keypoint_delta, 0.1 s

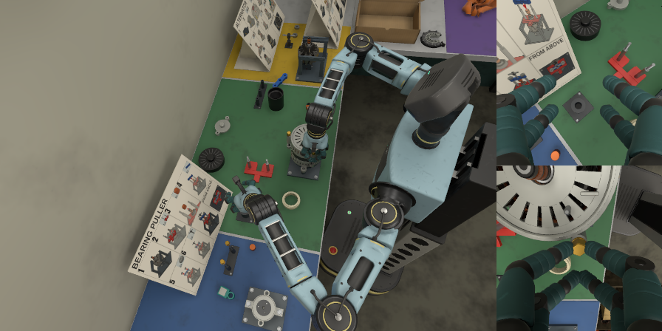R 118 1023 572, -2 100 -8, 97 0 -23, 8, tips 18 -12 130, 19 12 130, -19 5 130, -19 -5 130. L -145 962 409, -39 74 54, 81 0 58, 47, tips 19 32 131, 19 -32 131, -19 -32 131, -19 32 131. Base. Camera 1198, -11 88 47, 99 12 0

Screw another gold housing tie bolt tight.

R496499502504501515476501499t500514494i500478488m500479488r500520488 L500500500t500500500i500500500m500500500r500500500 B500500500
